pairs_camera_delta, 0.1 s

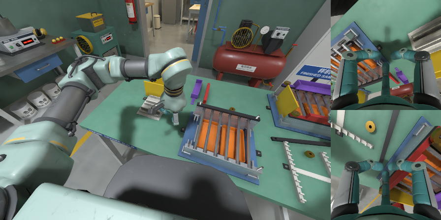R 693 74 483, 0 66 75, 34 -71 62, 12, tips 0 -15 132, 12 7 133, -12 7 133. L 32 25 509, 4 58 81, -93 -28 24, 23, tips 0 20 133, 17 -10 132, -17 -10 132. Base. Camera 1335, 0 -66 -75

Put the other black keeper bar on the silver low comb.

R: position x=-27 y=+10 z=+19 rotation rx=-0.1 ry=-6.0 rz=-6.7 grip=+25 thumb thumb_x=+0 thumb_y=-12 thumb_z=+1 index index_x=+11 index_y=+6 index_z=+0 middle middle_x=-11 middle_y=+6 middle_z=+0 | L: position x=+0 y=+0 z=+0 grip=+1 thumb thumb_x=+0 thumb_y=+0 thumb_z=-1 index index_x=+0 index_y=+0 index_z=+0 middle middle_x=+0 middle_y=+0 middle_z=+0 | base forward=+0 left=+0 turn_left=+0.0
